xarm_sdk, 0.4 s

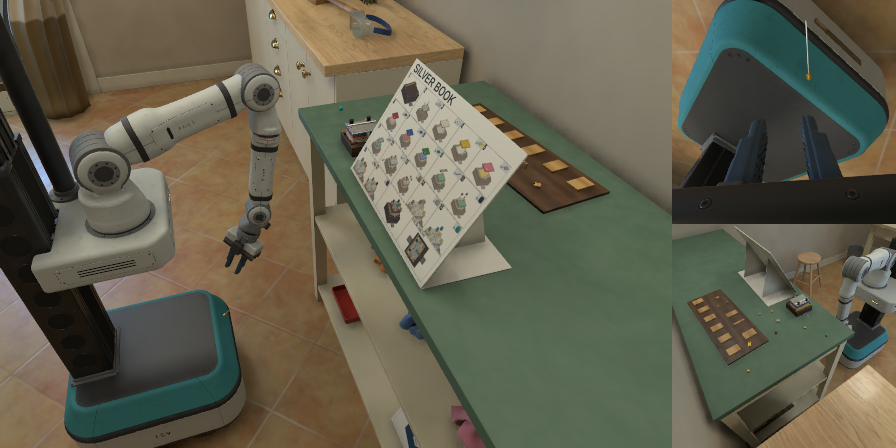R 303 67 450, -46 -2 -89, 62 -72 -31, 28. Base. Camera 291 -1033 1506, 23 73 -64, 95 -31 -1
arm.set_servo_cartesian([303.3, 67.2, 449.6, -160.9, 19.9, 47.8])
arm.set_gripper_position(215)
base.move(0.0, 0.0, 0.0)

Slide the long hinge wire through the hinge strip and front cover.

arm.set_servo_cartesian([287.6, 69.9, 350.8, -157.0, 15.7, 47.6])
base.move(-0.1, 0.0, 0.0)
